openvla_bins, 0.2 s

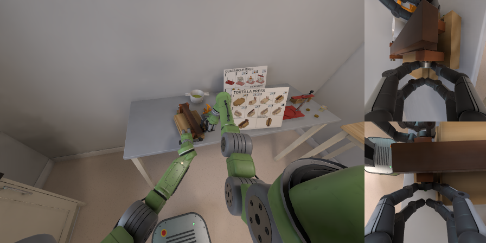R 161 56 850, -29 71 64, -32 -70 63, 22, tips 18 -19 147, 18 19 147, -18 8 144, -18 -8 144. L 34 85 826, 4 -26 96, 18 95 25, 15, tips 18 15 146, 18 -16 146, -18 -6 142, -18 6 142. Base. Camera 734, 0 -67 -74

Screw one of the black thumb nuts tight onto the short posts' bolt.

128 128 128 128 128 128 14 127 128 129 128 129 128 128 128 128 128 128 128 128 128 128 128 128 128 0 129 129 129 128 128 128 128 128 127 128 128 128 128 128 128
